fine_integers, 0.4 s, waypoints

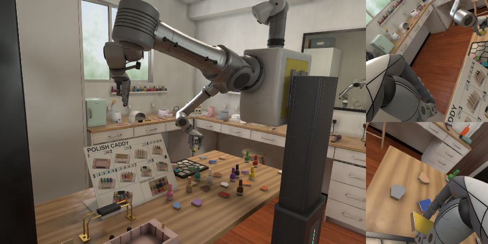R 614 -183 105, -2 -2 -100, -35 -94 3, 14, tips 15 29 134, 17 71 136, 7 48 67, -11 47 60. L 525 399 450, 2 -2 -100, -75 66 -3, 0, tips 17 -41 133, 20 -54 135, 7 -47 74, -11 -44 65. Base. Camera -398 973 579, 69 -70 -19, -71 -71 3
61364,-18261,10469,30671,-5468,-179,1442,1499,2883,13410,1656,7054,13554,727,4835,6744,-1066,4708,6021,52524,39863,44991,-12877,28505,-384,0,1702,-4084,13336,1999,-5363,13518,718,-4745,7405,-1071,-4412,6547,0,0,0

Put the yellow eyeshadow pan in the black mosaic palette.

62837,-16226,4854,31118,-1369,-75,0,1499,4384,13009,1798,5661,13150,727,4837,6737,-1065,4716,6024,52534,39803,45004,-12873,28509,-401,0,1797,-4467,13252,1944,-5649,13509,716,-4746,7396,-1074,-4414,6539,-3,2,-1
